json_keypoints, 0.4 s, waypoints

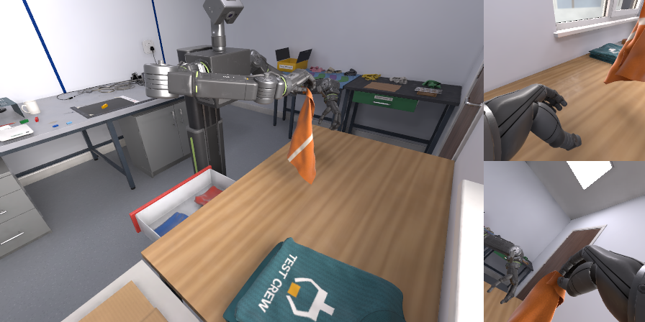R 523 -72 1192, 20 75 -63, 16 61 77, 0, tips 12 38 102, 17 49 105, 4 49 104, -11 45 102, -23 47 92. L 525 205 959, -20 -51 -84, -96 28 5, 54, tips 12 -6 105, 18 -73 106, 3 -73 105, -11 -73 102, -23 -75 91. Base. Camera 863 -822 1412, -54 64 -54, 77 63 -3
{"right": {"points": [499.2, -161.9, 1267.7, 521.1, -78.1, 1184.0, 524.3, -65.9, 1199.5], "thumb": [12.3, 37.6, 101.9], "index": [16.9, 48.9, 104.6], "middle": [3.5, 49.5, 104.4], "ring": [-10.5, 45.3, 102.0], "little": [-23.1, 47.1, 91.7]}, "left": {"points": [548.3, 265.9, 1059.0, 489.2, 214.9, 960.5, 560.6, 194.3, 956.5], "thumb": [12.2, -5.8, 104.6], "index": [17.5, -72.8, 105.6], "middle": [3.3, -72.9, 105.3], "ring": [-10.9, -73.0, 102.0], "little": [-23.2, -75.3, 91.5]}, "base": [0.0, 0.0, 0.000]}

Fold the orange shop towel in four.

{"right": {"points": [488.9, -183.8, 1268.1, 505.2, -99.3, 1183.9, 507.7, -86.7, 1199.3], "thumb": [14.3, 46.7, 98.1], "index": [16.7, 40.7, 101.6], "middle": [4.0, 47.7, 103.7], "ring": [-10.5, 45.3, 102.1], "little": [-23.1, 47.2, 91.7]}, "left": {"points": [553.5, 241.3, 1050.9, 490.8, 166.6, 971.6, 562.7, 146.0, 969.5], "thumb": [12.3, -6.1, 104.6], "index": [17.5, -72.4, 105.5], "middle": [3.3, -72.5, 105.3], "ring": [-10.9, -72.7, 102.0], "little": [-23.2, -75.2, 91.5]}}
